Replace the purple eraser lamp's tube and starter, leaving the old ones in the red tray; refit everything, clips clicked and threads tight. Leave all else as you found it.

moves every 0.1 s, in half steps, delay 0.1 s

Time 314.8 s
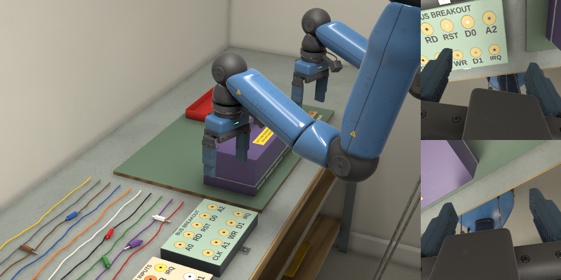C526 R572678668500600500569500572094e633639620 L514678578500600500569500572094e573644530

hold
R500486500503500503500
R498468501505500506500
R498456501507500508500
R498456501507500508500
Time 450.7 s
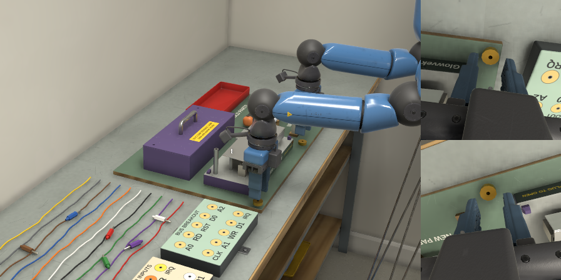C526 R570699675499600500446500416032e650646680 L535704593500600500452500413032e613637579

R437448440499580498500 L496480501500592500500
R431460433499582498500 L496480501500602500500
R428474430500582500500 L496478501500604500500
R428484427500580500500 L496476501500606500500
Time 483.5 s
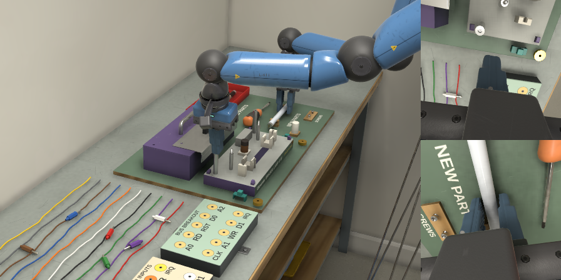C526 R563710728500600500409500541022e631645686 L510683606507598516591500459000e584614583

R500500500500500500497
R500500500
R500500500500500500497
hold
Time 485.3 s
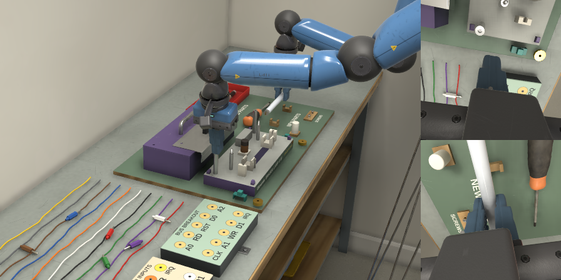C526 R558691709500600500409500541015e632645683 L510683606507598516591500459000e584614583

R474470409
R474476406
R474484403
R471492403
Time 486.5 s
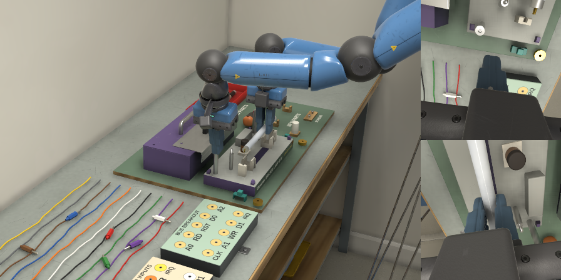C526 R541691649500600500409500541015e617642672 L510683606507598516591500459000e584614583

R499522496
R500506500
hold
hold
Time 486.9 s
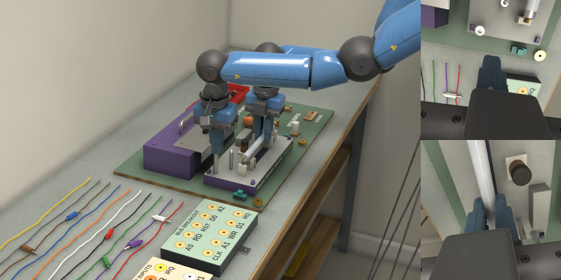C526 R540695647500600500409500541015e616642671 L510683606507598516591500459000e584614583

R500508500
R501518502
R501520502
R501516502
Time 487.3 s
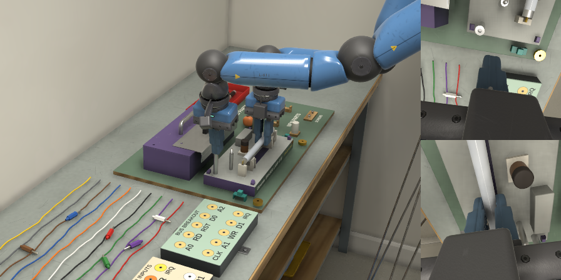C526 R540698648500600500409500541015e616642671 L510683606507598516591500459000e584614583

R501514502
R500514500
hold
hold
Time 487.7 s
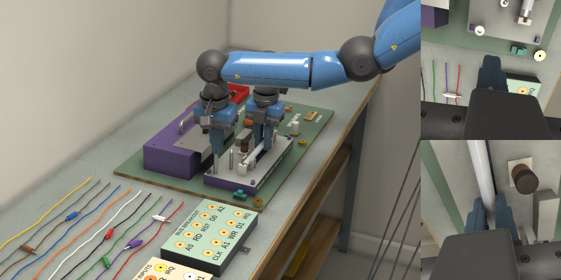C526 R540701648500600500409500541015e617642671 L510683606507598516591500459000e584614583

R500500500
hold
R500500500500500500515
hold
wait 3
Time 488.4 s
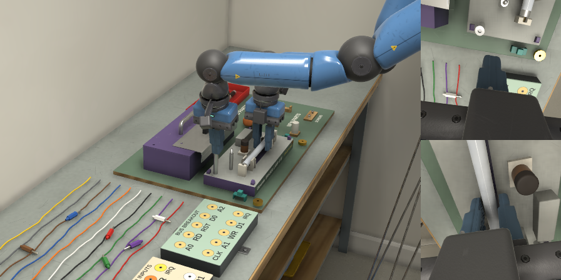C526 R540701648500600500409500541029e617642671 L510683606507598516591500459000e584614583

hold
R500496500 L503498503
R500476500498500501500 L507500518503500500500
R499458498493500504500 L513502534505500503500
R481450493477500510500 L520500547508500503500
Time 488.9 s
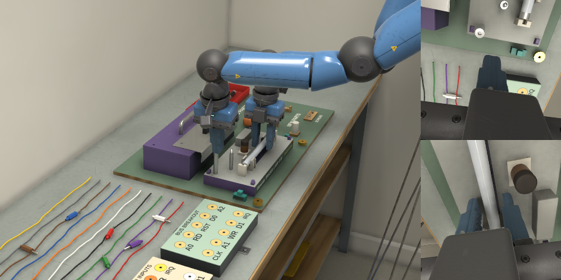C526 R540699647500600499409500541030e617642671 L510683608507598517591500459000e584614584

R463452488460500519500 L525500556510502502500
R448472487456500520500 L524502558508502503500
R444498488459500517500 L524506558510500505500
R461518492472502514500 L522516553511500504500
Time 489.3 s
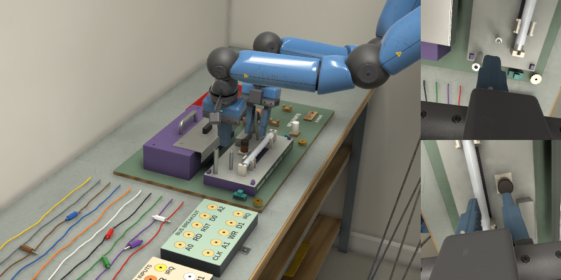C526 R533690645489596475409500541030e618643675 L515683619505597523591505459000e590619587

R485530495485502508500 L519524549511502504500
R497532497 L518534542511500504500
R502526499 L517542538510500502500
R503516500 L511548528510500502500
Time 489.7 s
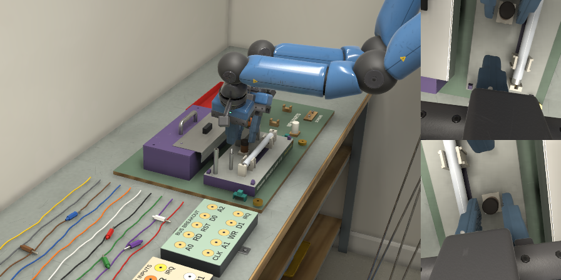C526 R528696644483591461409500541030e617643676 L520688630502595531591511459000e595623589

L506550519511500504500
L504548510510502505500
L501542504505502503500
L500530500504500502500
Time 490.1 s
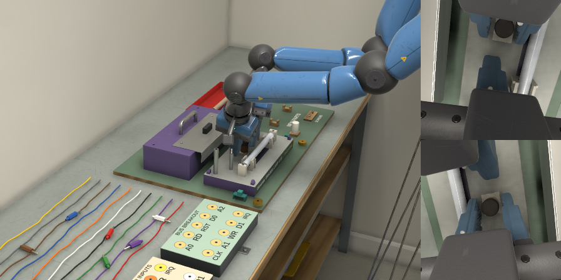C526 R528698644483591462409500541030e617643676 L522700635500593538590516459000e595623590

L500518497
L502512499
hold
hold
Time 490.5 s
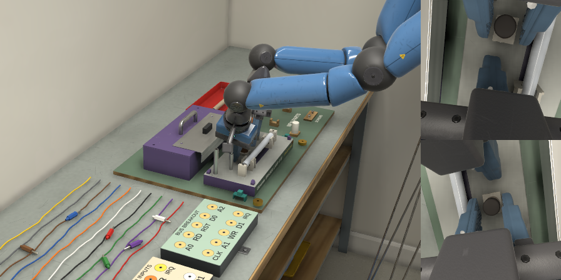C526 R528697644482591462409500541030e617643676 L521703635499592540590518460000e593622590

hold
hold
R496500498
R494500500
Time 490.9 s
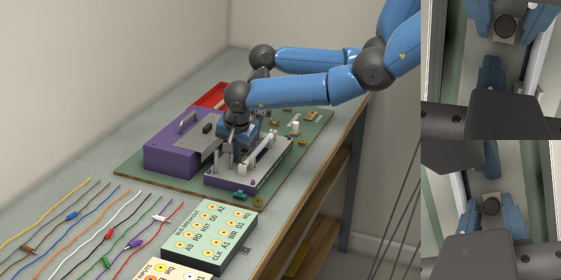C526 R528697644482591462409500541030e617643676 L521703635500592540590518460000e593622590

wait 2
R497502500
hold
R497500500500500500493
hold
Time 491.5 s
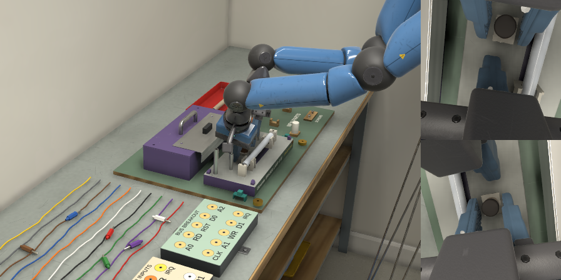C526 R528697644482591462409500541030e617642676 L521703635500592540590518460000e593622590

hold
hold
R497502500500500500493
hold
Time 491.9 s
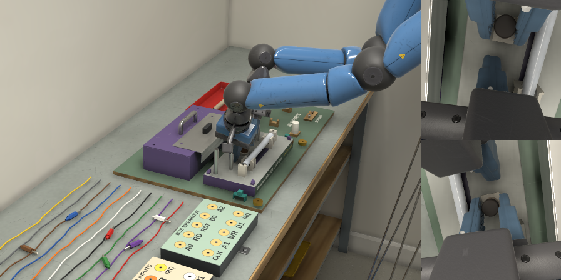C526 R528697644483591462409500541021e617642676 L521703635500592540590518460000e593622590

R496502501500500500493
hold
R496498501500500500493
R496490501500500500504
R497480500
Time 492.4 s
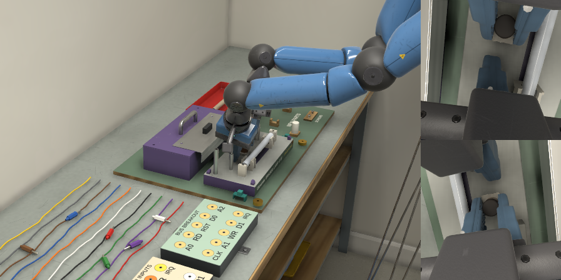C526 R528697644483591462409500541020e617642676 L521703635500592540590518460000e593622590

R497470500
R496454501
R496434501
R499448514504500499500 L503502500
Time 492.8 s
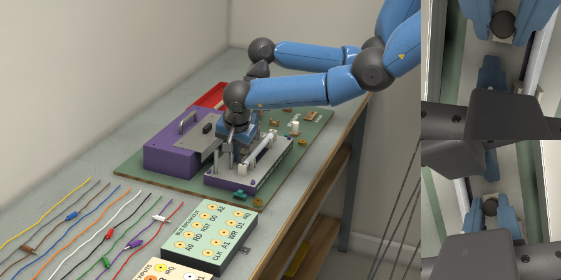C526 R527691644482591462409500541020e617642676 L521703635500592540590517460000e593622590

R493468535510500496500 L503482500
R489482560514502498500 L500454494494500500500
R489490579517502498500 L501430483489498499500
R491492587519502497500 L505426464482498500500
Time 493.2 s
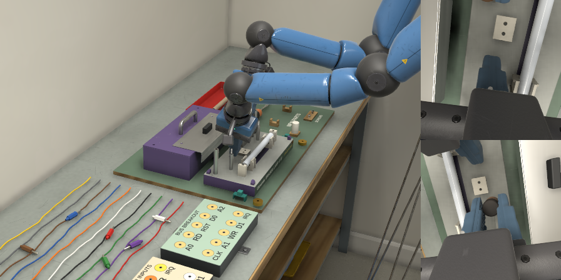C526 R526684654483594469409497542020e615642677 L521696634500593537590516459000e596625589

R494494590519502497500 L507438438476498500500
R491498590519502497500 L508472421475498498500
R487502588519502497500 L506516413475498498500
R487506588519502497500 L503548410475498498500
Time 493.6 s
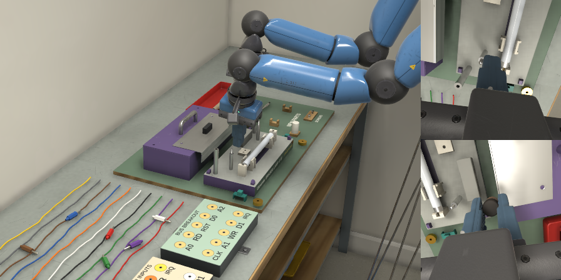C526 R524683674485597483410494543020e612641680 L523686620499598520591509459000e600628587

R488510590519504497500 L505560411475498498500
R488510590519504497500 L505556424477498498500
R488512590517502498500 L507542444483500499500
R491514590517502498500 L504522465490500501500
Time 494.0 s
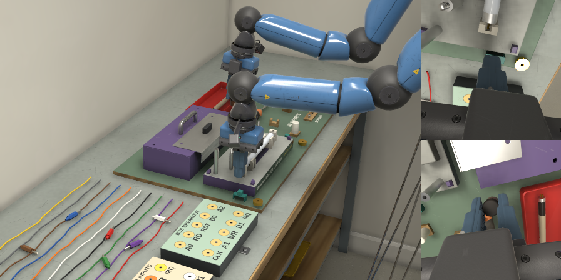C526 R521686694487599496410490543020e607639684 L524699602500600503591501459000e601629583

R490514589520502499500 L501508486
R490514589520502499500
R490514589519502497500
R490516589519502497500
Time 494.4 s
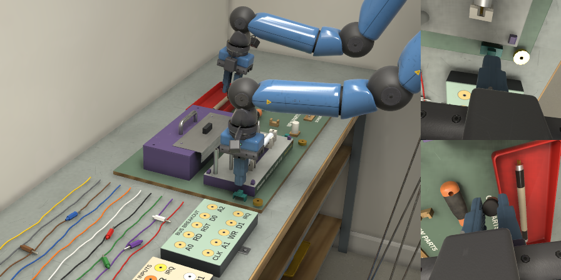C526 R519689714489599510411486543020e603637688 L524700599500600500591500459000e601630583

R488514587517502498500
R491514587517502498500
R490514589520502499500
R490514589520502499500
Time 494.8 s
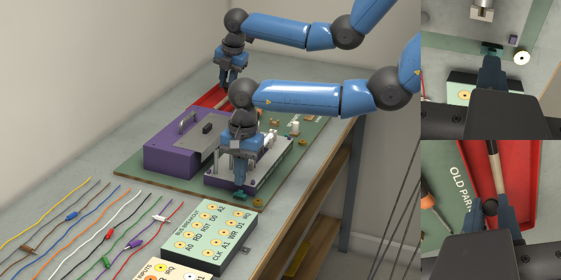C526 R517693734492597523411482542020e598633694 L524700599500600500591500459000e601630583

R488512587519502497500
R489516584519502497500
R490524580520502499500
R493532562517502498500
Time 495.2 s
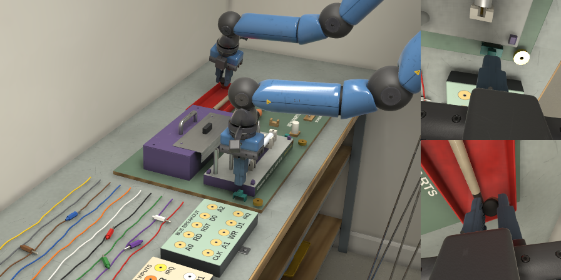C526 R514696753494593537411478541020e591627700 L524700599500600500591500459000e601630583

R496540535513502499500
R498540513508502501500
R500532500
R500518497
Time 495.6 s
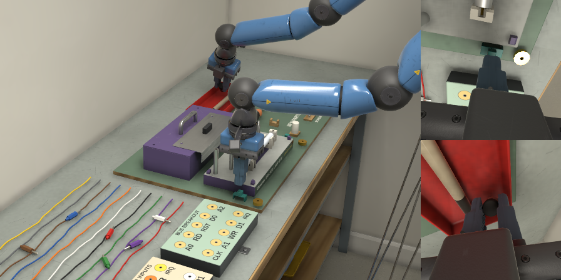C526 R513705761496589545412476540020e583620705 L524700599500600500591500459000e601630583

hold
hold
R502502499
hold
R502502499500500500510 L500500500500500500526
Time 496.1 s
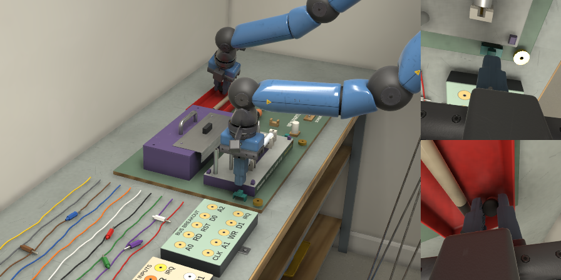C526 R513706760495589545412475540020e582618705 L524700599500600500591500459000e601630583

hold
hold
hold
hold
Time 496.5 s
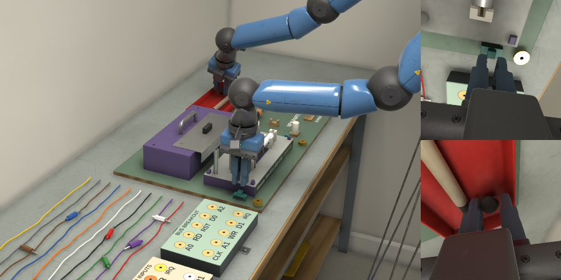C526 R514707760495589545412475540030e582618705 L524701599500600500591500459019e601630583

hold
R500488500
R500468500
R503452497499500498500
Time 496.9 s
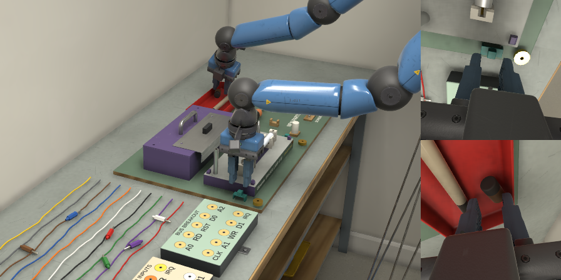C526 R513705760495589545412475540030e583619705 L524701599500600500591500459026e601630583

R508446493496500498500
R519458476493498498500
R539482453490498498500
R554498434487498498500
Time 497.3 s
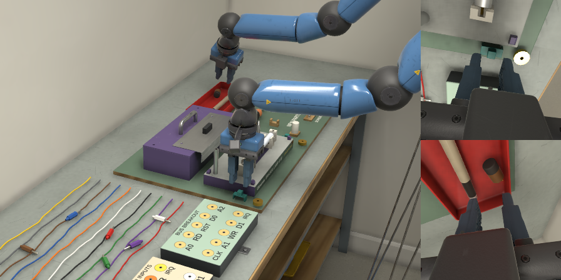C526 R516695756496591541411478540030e590626702 L524701599500600500591500459026e601630583

R562504422485500498500
R566506418485500498500
R568506417485498498500
R566506418485498498500
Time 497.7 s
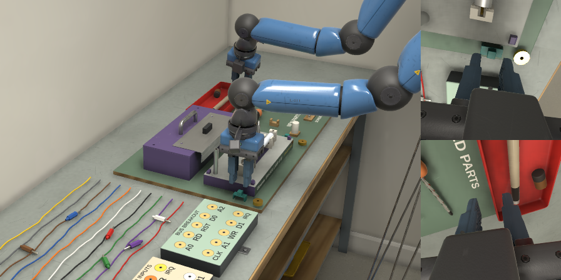C526 R530696739497595531410483541030e605637694 L524701599500600500591500459026e601630583

R566506418483498496500
R567506415482498497500
R567504415482498497500
R567504415483498496500
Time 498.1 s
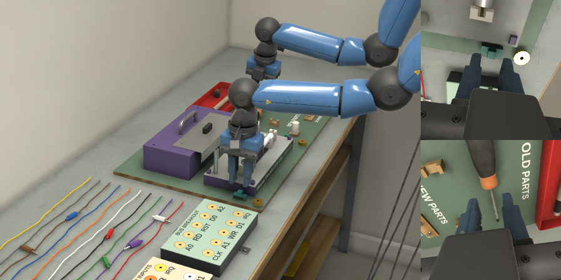C526 R545696721498598519409490541030e620643686 L524701599500600500591500459026e601630583

R568504417485500498500
R566506418485500498500
R565506419485498498500
R556504430485498498500
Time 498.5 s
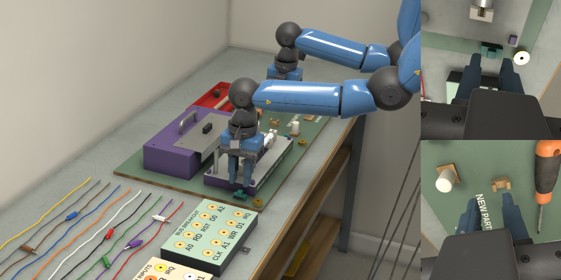C526 R559697702499600507409496541030e636646681 L524700599500600500591500459026e601630583

R542502448487498498500
R523502469
R509502489497500500500
hold
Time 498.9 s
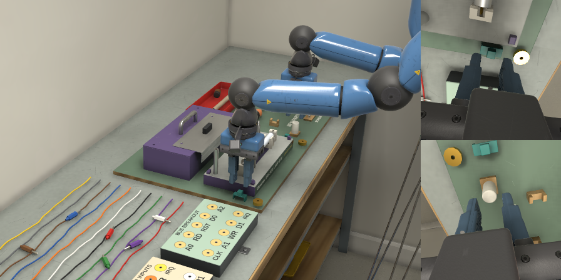C526 R567697692500600501408500540030e645646679 L524700599500600500591500459026e601630583

R500500500
hold
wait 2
R503498500
hold
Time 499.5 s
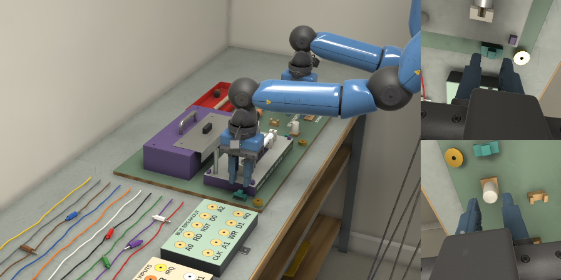C526 R567697692500600500408500540030e646646679 L524700599500600500591500459026e601630583

hold
hold
R502512499
R502524499
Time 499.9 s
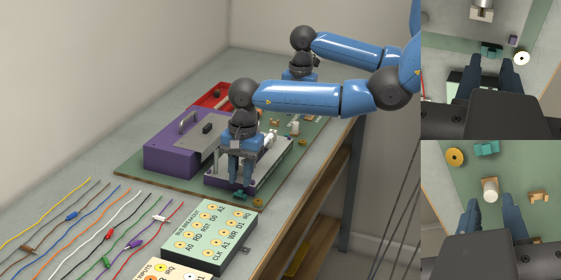C526 R567698692500600500408500540030e646646678 L524701599500600500591500459026e601630583

R500528500500502500500
R500528500
R500526500500500500500
R500520500
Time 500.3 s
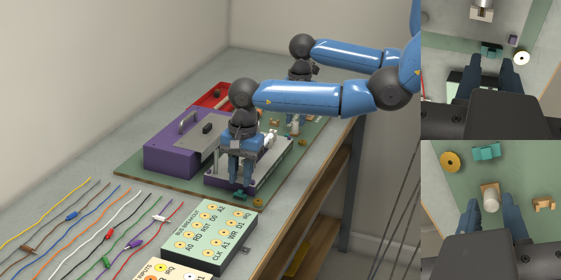C526 R568704692500600500409500541030e646646678 L524700599500600500591500459026e601630583

R501512502
hold
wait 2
R500498500500500500493
hold
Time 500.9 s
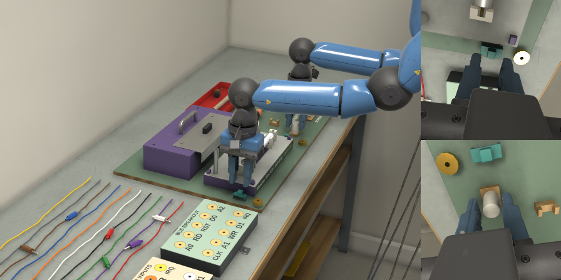C526 R568706692500600500409500541030e646646678 L524700599500600500591500459026e601630583

hold
hold
R500500500500500500493
hold
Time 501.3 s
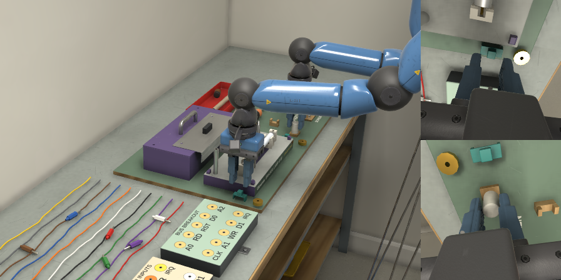C526 R568706692500600500409500541023e646646678 L524701599500600500591500459026e601630583

R502500499500500500493
hold
R500492500500500500493
R500480500500500500504
R497462497
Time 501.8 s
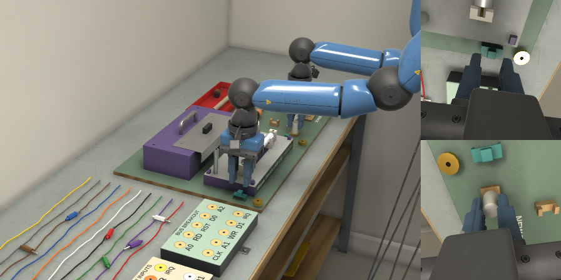C526 R568706692500600500409500541020e646646678 L524701599500600500591500459026e601630583

R496444493
R484440479
R463450455
R448462437
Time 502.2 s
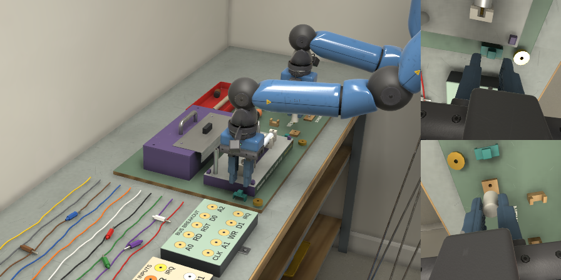C526 R566695690500600500409500541020e645646679 L524700599500600500591500459026e601630583

R440470428 L500500500
R436476423
R434480422
R437488422
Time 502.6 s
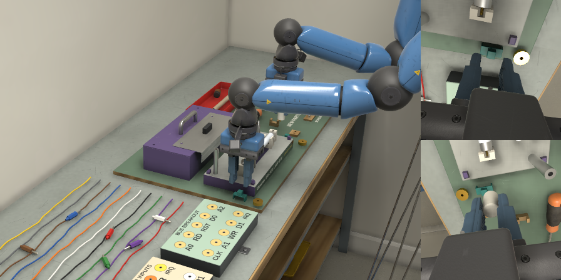C526 R553688675500600500409500541020e631645679 L524700599500600500591500459026e601630583

R437496422
R437502422
R436506421
R444512430
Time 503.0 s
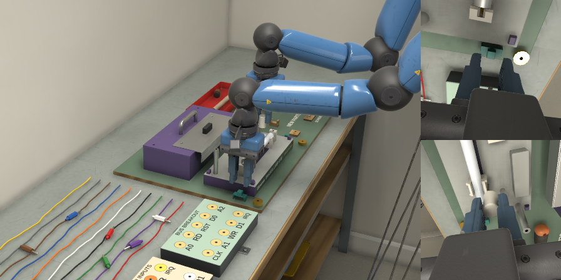C526 R539687657500600500409500541020e615642674 L524700599500600500591500459026e601630583

R454516444
R470524465
R488532486
R500526500
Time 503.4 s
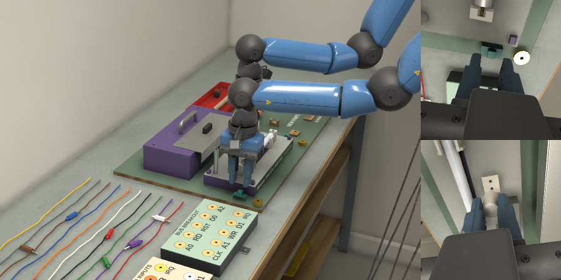C526 R528691644501600500409500540020e604637668 L524701599500600500591500459026e601630583

R503512503
hold
hold
hold
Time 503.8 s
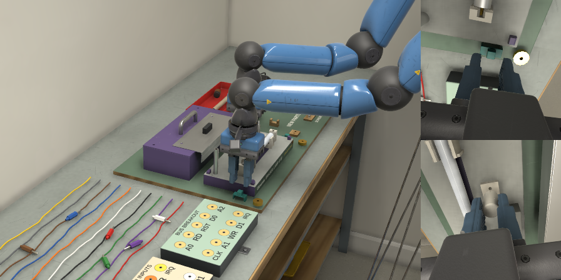C526 R528694644500600500409500541020e605637668 L524700599500600500591500459026e601630583

R502504499
R502508499
R500510500
R500510500
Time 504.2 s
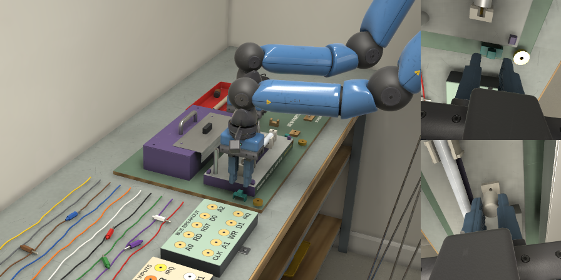C526 R528695644500600500409500541020e605637668 L524701599500600500591500459026e601630583

R500510500
R500512500
R500516500
R500520500
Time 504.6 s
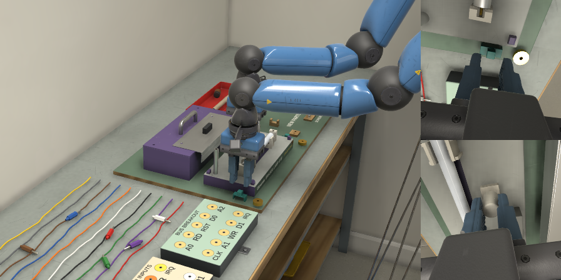C526 R528696644500600500409500541020e604637668 L524700599500600500591500459026e601630583

R501526502
R501532502
R503536500
R503532500
